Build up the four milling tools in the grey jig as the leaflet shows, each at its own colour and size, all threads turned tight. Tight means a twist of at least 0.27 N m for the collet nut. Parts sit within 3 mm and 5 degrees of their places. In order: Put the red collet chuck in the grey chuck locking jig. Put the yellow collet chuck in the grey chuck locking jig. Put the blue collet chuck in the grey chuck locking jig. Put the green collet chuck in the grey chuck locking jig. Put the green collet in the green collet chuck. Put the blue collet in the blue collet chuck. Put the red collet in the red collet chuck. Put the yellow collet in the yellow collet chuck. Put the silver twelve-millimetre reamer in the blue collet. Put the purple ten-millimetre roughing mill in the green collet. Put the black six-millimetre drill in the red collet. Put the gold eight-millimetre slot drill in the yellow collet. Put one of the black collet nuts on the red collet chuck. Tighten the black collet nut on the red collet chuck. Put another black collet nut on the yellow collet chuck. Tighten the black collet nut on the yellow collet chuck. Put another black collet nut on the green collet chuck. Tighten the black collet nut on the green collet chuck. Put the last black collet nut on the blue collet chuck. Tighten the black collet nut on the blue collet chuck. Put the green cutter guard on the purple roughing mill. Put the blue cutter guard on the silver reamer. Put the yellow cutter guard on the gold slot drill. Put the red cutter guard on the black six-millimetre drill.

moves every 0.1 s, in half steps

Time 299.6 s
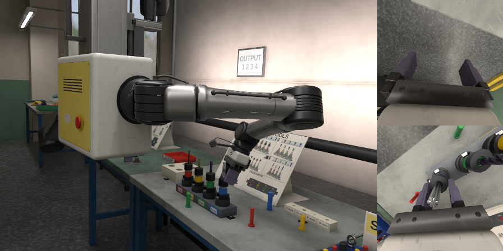C507 R536584521463593497490500600035e573512448 L429587598500600500562500421094e351565592

R500500492500594502500e499496441
R497500493500594502500e498496445
R495500493500592502500
R495500495498588502500
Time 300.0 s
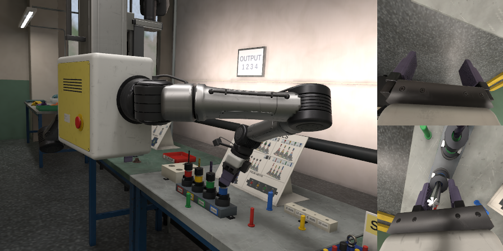C507 R536584519469592522556499583035e572511436 L429587598500600500562500421094e351565592

R494500497498586502500
R493500497500586502500
R492500499500586502500
R492500500499586504500
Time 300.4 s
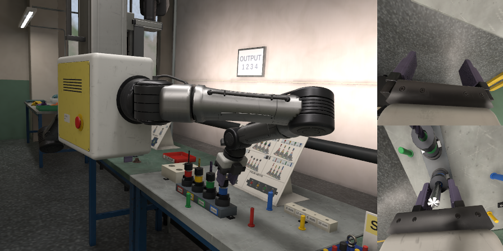C507 R535584518489593536595499533035e571513431 L428587598500600500562500421094e351565592

R492500500499588504500
R491500502499590504500
R491500502500592502500
R493500505502594502500
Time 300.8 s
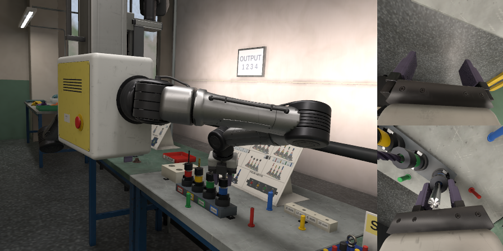C507 R533584518513593535594499467035e571522436 L428586598500600500562500421094e351565592

R495500507502594502500e501536559
R495500507502594502500e497532571
R497500507502594502500e491536572
R496500509502594502500e490538565
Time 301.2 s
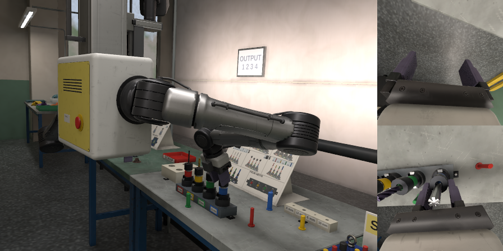C507 R532584519533592519551500414035e571529450 L428586598500600500562500421094e351565592

R498502510502594502511e487536561
R499500508502570500500
R499500504502532500500
hold
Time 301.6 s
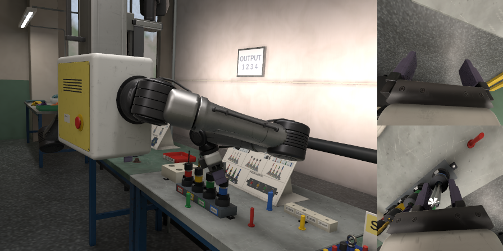C507 R531584520538593502505500400041e569535459 L428586599500600500562500421094e351565592

hold
hold
hold
hold
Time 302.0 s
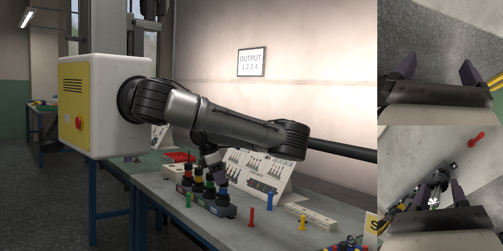C507 R531584520538593502505501400046e569535459 L428586598500600500562500421094e351565592

R503500496500454500500
R503500493500408500500
R507500487498388500500e514454423
R506500489500386500500e509450418
